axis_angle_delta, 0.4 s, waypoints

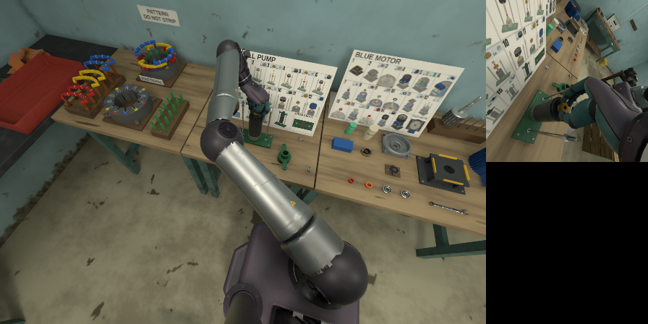R 553 282 176, -14 1 -99, -8 -100 0, 16, tips 15 30 124, 24 61 125, 6 62 125, -10 43 56, -22 42 51. Base. Head 17 61. Camera 5 175 777, 46 14 -88, 29 -96 0

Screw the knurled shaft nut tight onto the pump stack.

position: -0.1 0.1 0.1; rotation: 0.00 0.00 1.00 39.8; gripper: 2.9; thumb: 0.0 -0.6 0.0; index: 0.0 0.8 0.0; middle: 0.0 0.8 0.0; ring: 0.0 -0.1 0.1; little: 0.1 -0.2 0.2
base: 0.0 0.0 0.0
